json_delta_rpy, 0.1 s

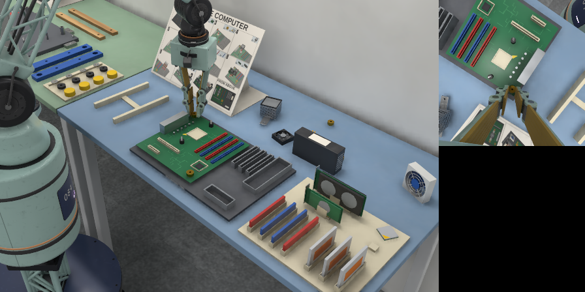R 506 260 836, -1 0 -100, -94 33 0, 19. Base. Camera 595 -1118 1744, -1 79 -61, 100 1 1

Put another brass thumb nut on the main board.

{"arm": {"position": {"x": 0.7, "y": -0.4, "z": 0.0}, "rotation": {"roll": -0.2, "pitch": -0.2, "yaw": -8.4}, "grip": 0.00}}
